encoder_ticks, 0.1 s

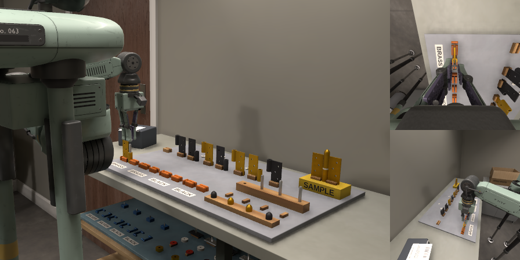R joints -92 105 74 105 71 101 79, 597 273 112, 0 0 -100, 99 -10 0, 13. Torso joints 618. Base. Camera -294 -798 425, 74 64 -21, 66 -75 2
1007,3243,2892,3242,2858,3194,2942,13,618,0,0,2048

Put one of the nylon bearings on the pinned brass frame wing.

1008,3241,2895,3241,2861,3192,2943,0,618,0,0,2048
